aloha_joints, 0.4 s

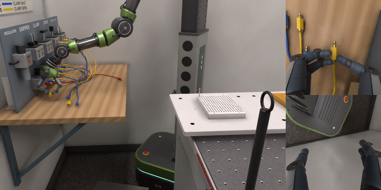R joints 1 -30 44 -23 -29 -10, 5 -217 624, 37 16 -92, 78 48 40, 126, tips 0 -75 146, 12 74 147, -12 74 147. L joints 49 20 59 -3 -37 162, 427 684 884, -15 21 -97, 82 58 0, 7, tips 0 15 129, 12 -13 130, -12 -6 131. Torso joints 799. Base. Camera -541 1504 1346, 43 -82 -37, -89 -46 -1
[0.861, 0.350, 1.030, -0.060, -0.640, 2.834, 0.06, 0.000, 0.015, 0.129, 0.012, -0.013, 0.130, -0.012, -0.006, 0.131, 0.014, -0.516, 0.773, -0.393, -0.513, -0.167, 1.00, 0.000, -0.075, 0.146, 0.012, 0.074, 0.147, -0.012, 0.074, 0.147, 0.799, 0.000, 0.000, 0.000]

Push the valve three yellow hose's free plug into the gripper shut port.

[0.860, 0.341, 1.067, -0.059, -0.671, 2.832, 0.00, 0.000, 0.012, 0.127, 0.012, -0.012, 0.130, -0.012, -0.002, 0.129, 0.015, -0.516, 0.772, -0.394, -0.513, -0.167, 1.00, 0.000, -0.075, 0.146, 0.012, 0.074, 0.147, -0.012, 0.074, 0.147, 0.799, 0.000, 0.000, 0.000]
